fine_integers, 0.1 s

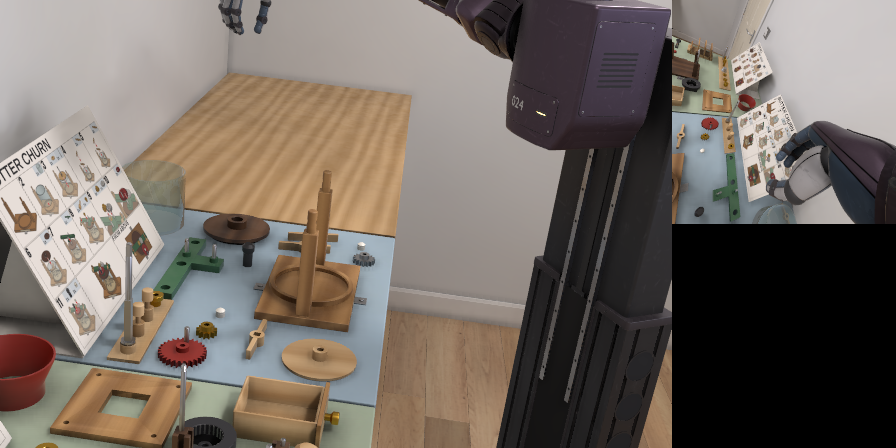R 468 -351 447, 0 3 -100, 97 24 0, 24, tips 13 21 105, 18 58 106, 3 58 105, -10 58 102, -23 59 92. Base. Camera 947 1052 710, -41 -83 -38, -91 40 10
46803,-35120,44718,-19286,-24529,-337,2416,1258,2108,10457,1765,5777,10559,341,5791,10525,-1046,5799,10236,-2290,5946,9185,0,0,0

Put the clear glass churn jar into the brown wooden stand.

46786,-35407,44503,-19362,-24513,-321,2418,1257,2112,10460,1762,5783,10557,338,5728,10447,-1050,5858,10242,-2283,5932,9184,16,8,2
